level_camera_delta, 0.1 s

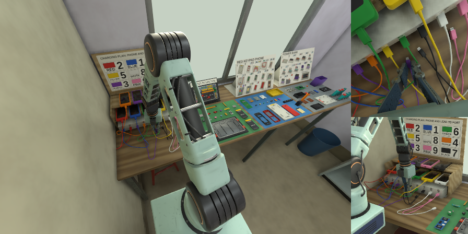R -130 686 515, -1 100 8, 100 0 9, 11. Base. Camera 708, 0 74 68, 100 0 0

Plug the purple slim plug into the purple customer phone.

R498493503500500500489
